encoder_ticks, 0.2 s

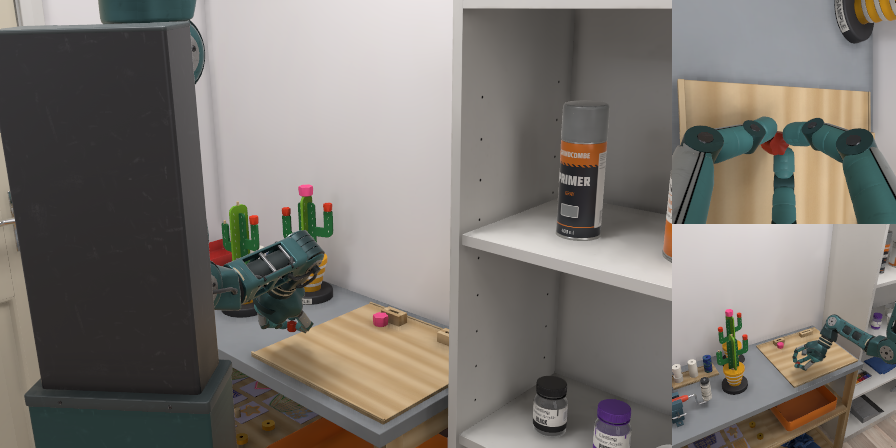R joints 32 -4 96 39 -92 19, 449 -89 76, 69 -3 -72, 33 -88 35, 13, tips 0 -16 152, 7 4 149, -18 10 152. Torso joints 804. Base. Camera -955 -390 724, 94 14 -30, 13 -99 -3
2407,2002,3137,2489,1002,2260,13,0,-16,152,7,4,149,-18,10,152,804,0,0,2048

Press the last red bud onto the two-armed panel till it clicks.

2344,2014,3239,2481,991,2425,0,0,-9,150,7,4,149,-9,5,149,804,0,0,2048
